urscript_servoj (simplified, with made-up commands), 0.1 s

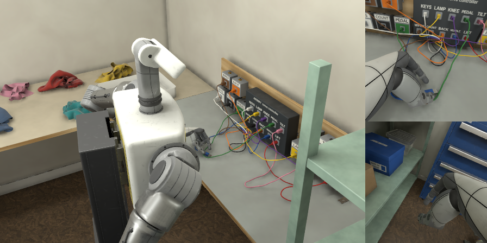R joints -43 20 -15 127 -31 -71 108, 233 -417 763, 26 4 -96, 17 -99 0, 12, tips 15 30 134, 16 71 135, 7 47 80, -11 43 71. L joints -40 62 -9 105 -38 -1 146, 366 487 831, 36 -54 -76, -83 -56 0, 13, tips 15 -30 134, 16 -71 135, 7 -47 80, -11 -43 71. Torso joints 790. Base. Camera -100 -980 1916, 20 83 -52, 96 -26 -4
right: servoj([-0.7564, 0.3543, -0.2697, 2.2111, -0.5493, -1.2448, 1.8769])
right: rq_move(225)
right: set_thumb([0.015, 0.030, 0.134])
right: set_index([0.016, 0.071, 0.135])
right: set_middle([0.007, 0.047, 0.080])
right: set_ring([-0.011, 0.043, 0.071])
left: servoj([-0.6943, 1.0849, -0.1506, 1.8336, -0.6632, -0.0203, 2.5416])
left: rq_move(224)
left: set_thumb([0.015, -0.030, 0.134])
left: set_index([0.016, -0.071, 0.135])
left: set_middle([0.007, -0.047, 0.080])
left: set_ring([-0.011, -0.043, 0.071])
set_torso([0.790])
set_base([0.000, 0.000, 0.0000])

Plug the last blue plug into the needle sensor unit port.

right: set_middle([0.007, 0.047, 0.081])
left: servoj([-0.6714, 1.0552, -0.1667, 1.8038, -0.6689, -0.0107, 2.5205])
left: rq_move(223)
left: set_thumb([0.016, -0.030, 0.134])
left: set_index([0.017, -0.071, 0.135])
left: set_middle([0.006, -0.047, 0.080])
set_base([0.000, 0.000, -0.0002])
